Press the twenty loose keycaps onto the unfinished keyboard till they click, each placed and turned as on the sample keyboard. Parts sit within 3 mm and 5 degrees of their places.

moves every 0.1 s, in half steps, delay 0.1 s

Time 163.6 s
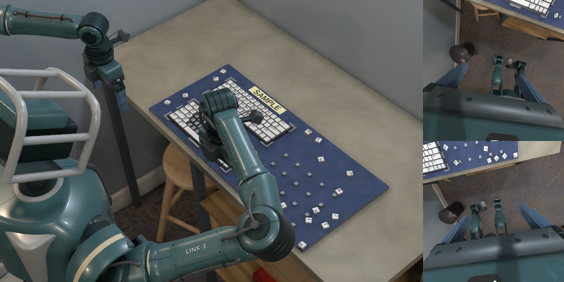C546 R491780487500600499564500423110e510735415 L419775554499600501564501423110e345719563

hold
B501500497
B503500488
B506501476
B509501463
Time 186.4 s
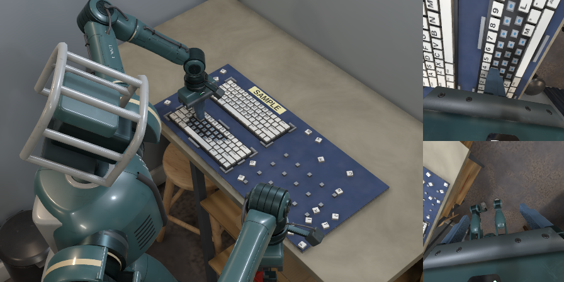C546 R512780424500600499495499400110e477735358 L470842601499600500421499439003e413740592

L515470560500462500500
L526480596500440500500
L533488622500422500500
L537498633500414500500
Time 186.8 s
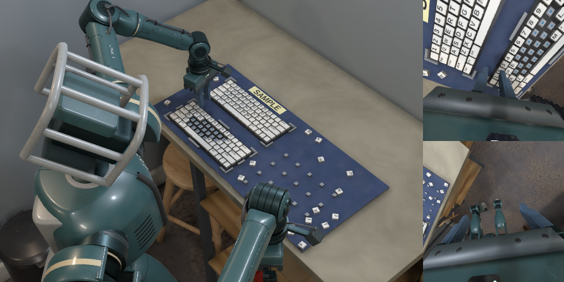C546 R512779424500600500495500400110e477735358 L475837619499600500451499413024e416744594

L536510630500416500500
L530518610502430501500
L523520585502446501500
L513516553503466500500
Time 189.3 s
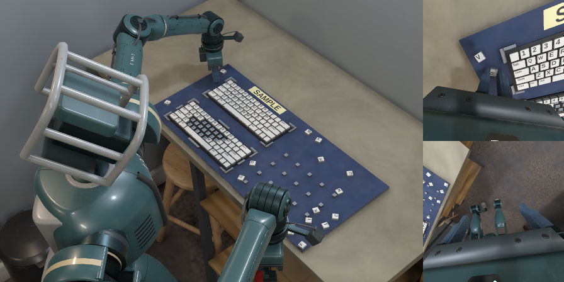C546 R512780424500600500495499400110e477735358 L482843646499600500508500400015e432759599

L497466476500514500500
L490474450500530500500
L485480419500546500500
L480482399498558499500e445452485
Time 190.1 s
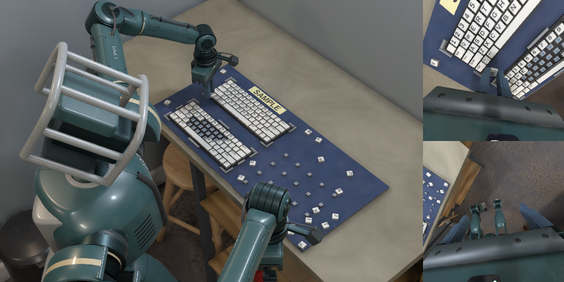C546 R512780424500600499495499400110e477735358 L476837613499600501445500417015e415743594

L483516409497554500500
L486518430498540499500
L492514457498524499500
L497508476500514500500
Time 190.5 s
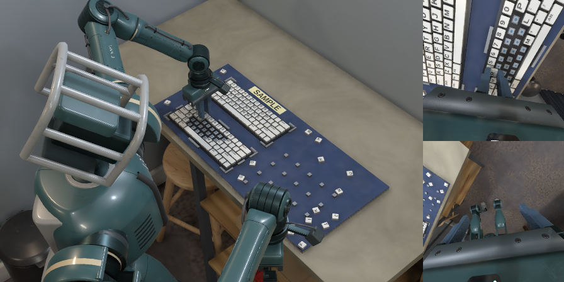C546 R512780424500600499495499400110e477735358 L473840598500600501422500437015e413741593

L499504492
hold
hold
hold
L500506500
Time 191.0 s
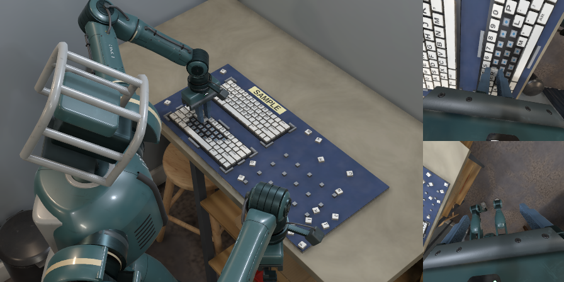C546 R512780424500600500495500400110e477735358 L473840597499600501421500439015e414741593

L500512500
L500512500
L500506500500500500510
L499502502499500502506
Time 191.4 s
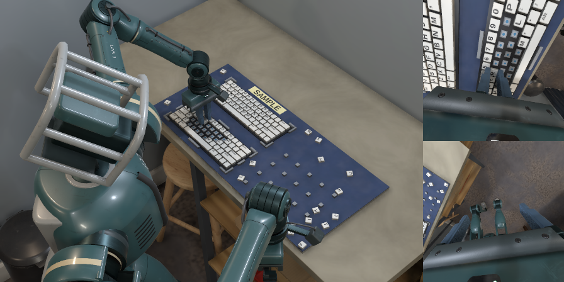C546 R512780424500600500495500400110e477735358 L473842597499600501421500439016e415741593

hold
L500500500500500500500
hold
L500496500
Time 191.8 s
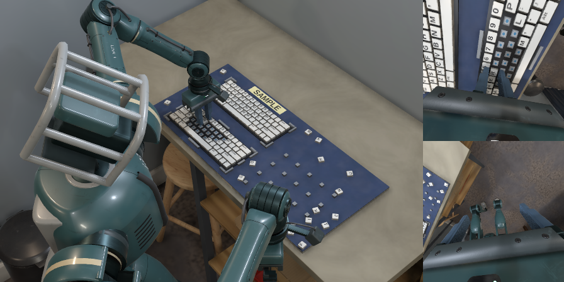C546 R512780424500600500495500400110e477735358 L473842597499600500420499439021e415741593

L500494500
hold
L500498500
hold
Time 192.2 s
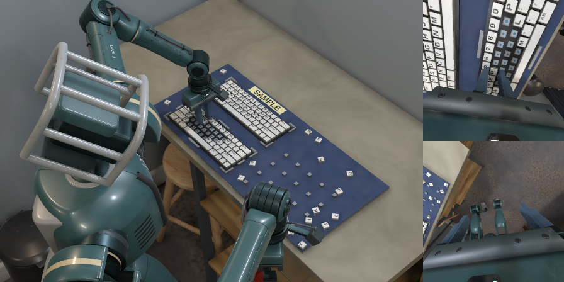C546 R512780424500600500495500400110e477735358 L473842597499600500421499439021e414741593

hold
L500500500500500500479
hold
hold
hold
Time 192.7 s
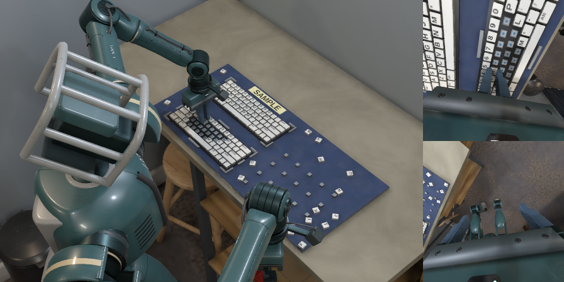C546 R512780424500600500495500400110e477735358 L473842597499600500421499439001e414741593

hold
hold
L500502500
L500508500
L500514500
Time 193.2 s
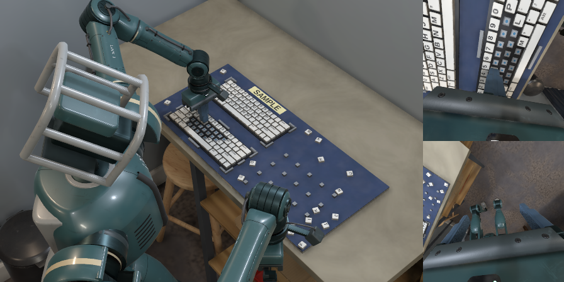C546 R512780424500600500495500400110e477735358 L473842597499600500421499439000e415741593

L500516500
L500516500
L500516500
hold
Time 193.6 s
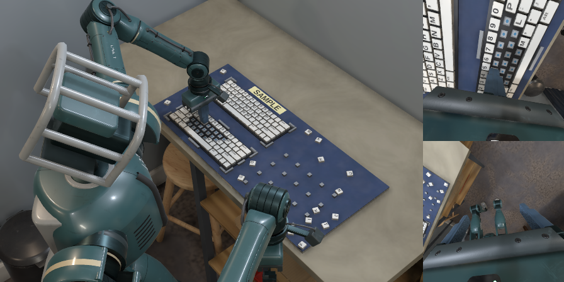C546 R512780424500600500495500400110e477735358 L473843597499600501421500439000e415742593

hold
L500498500
L503482497500500500524
L518476476500502500500
L537478450500504500500
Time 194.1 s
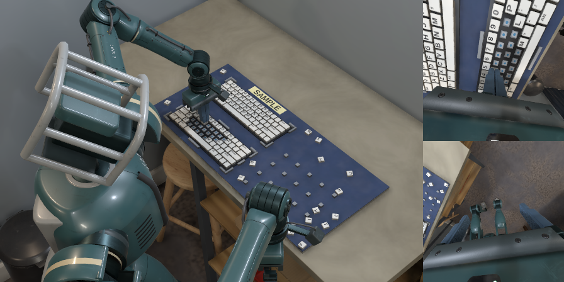C546 R512780424500600499495499400110e477735358 L475840595499600501420500440009e414741593

L559486424500508500500
L573488407500510500500
L579488397500510500500
L581490395500510500500
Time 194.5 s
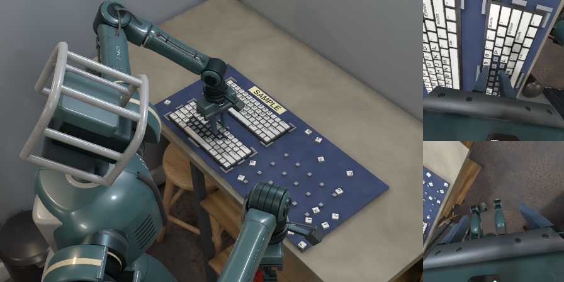C546 R512779424500600499495499400110e477735358 L489837577499600501417500445024e425750597

L581492395498510499500
L581494395498510499500
L582496397500510500500
L584498395500512500500e618608469
